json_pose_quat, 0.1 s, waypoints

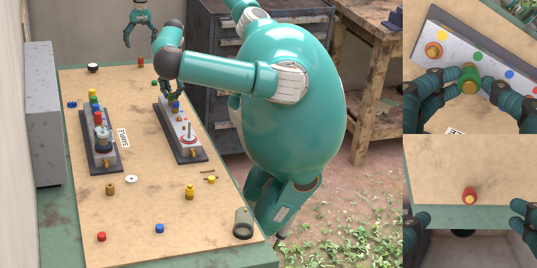R 452 -549 120, 0 0 -100, 97 25 0, 90, tips 0 -54 146, 12 53 147, -12 53 147. L 344 -115 104, 1 1 -100, -62 79 0, 21, tips 0 21 146, 12 -18 146, -12 -18 147. Base. Camera 444 1580 973, -11 -85 -52, -99 10 5
{"right": {"position": [0.452, -0.549, 0.120], "rotation": [0.001, 0.614, 0.789, 0.002], "gripper": 0.090, "thumb": [0.000, -0.054, 0.146], "index": [0.012, 0.053, 0.147], "middle": [-0.012, 0.053, 0.147]}, "left": {"position": [0.344, -0.115, 0.104], "rotation": [0.004, -0.326, 0.946, 0.003], "gripper": 0.021, "thumb": [0.000, 0.021, 0.146], "index": [0.012, -0.018, 0.146], "middle": [-0.012, -0.018, 0.147]}, "base": [0.000, 0.000, 0.000]}

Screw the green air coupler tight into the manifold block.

{"right": {"rotation": [0.001, 0.617, 0.787, 0.002]}, "left": {"position": [0.344, -0.115, 0.107], "rotation": [0.001, -0.719, 0.695, 0.000], "gripper": 0.029, "thumb": [0.000, 0.024, 0.145], "index": [0.012, -0.022, 0.146], "middle": [-0.012, -0.022, 0.147]}}
